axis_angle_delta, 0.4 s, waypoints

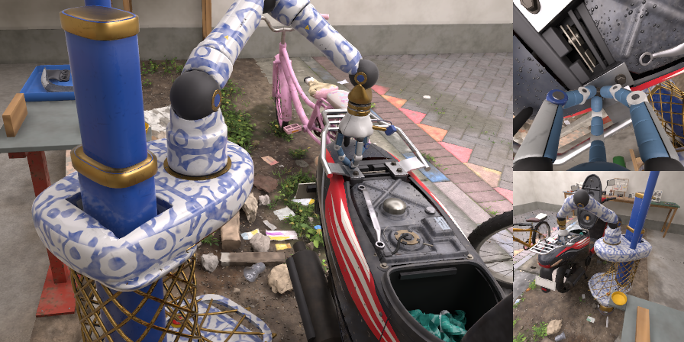R 453 -195 51, 0 0 -100, -98 21 0, 7, tips 0 -12 145, 9 6 145, -10 3 145. Base. Camera -672 -775 705, 68 55 -49, 64 -76 3

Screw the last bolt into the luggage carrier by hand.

position: 0.0 0.0 0.0; rotation: -0.08 0.04 1.00 0.5; gripper: 0.9; thumb: 0.0 -0.2 0.0; index: 0.1 0.1 0.0; middle: -0.1 0.1 0.0
base: 0.0 0.0 0.0
